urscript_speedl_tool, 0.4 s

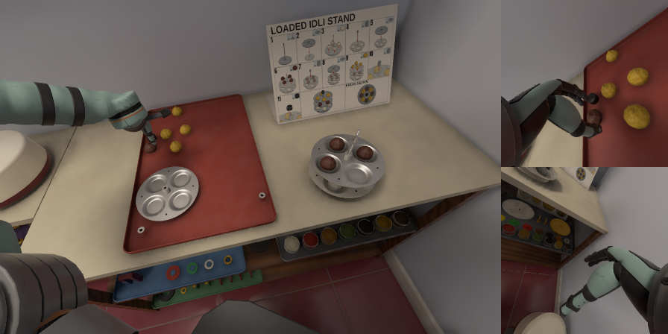R 455 433 -44, -9 100 -4, 38 7 92, 81, tips 13 -10 103, 18 89 104, 3 90 105. L -347 435 473, -2 100 6, 59 6 -81, 47, tips 12 -9 104, 20 -69 105, 5 -69 105. Base. Head 22 41. Camera 506, -6 79 61, 100 8 0

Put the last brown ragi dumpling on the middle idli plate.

speedl(in_tool([0.001, 0.000, 0.000, 0.00, 0.00, 0.00]), a=5) # right
rq_move(0) # right
set_thumb([0.000, 0.000, 0.000]) # right
set_index([0.000, 0.000, 0.000]) # right
set_middle([0.000, 0.000, 0.000]) # right
speedl(in_tool([-0.044, -0.042, 0.042, -0.01, -0.02, -0.07]), a=5) # left
rq_move(105) # left
set_thumb([0.000, 0.000, 0.000]) # left
set_index([0.000, 0.000, 0.000]) # left
set_middle([0.000, 0.000, 0.000]) # left
set_base([0.000, 0.000, 0.000])
set_head([0.00, 0.00])
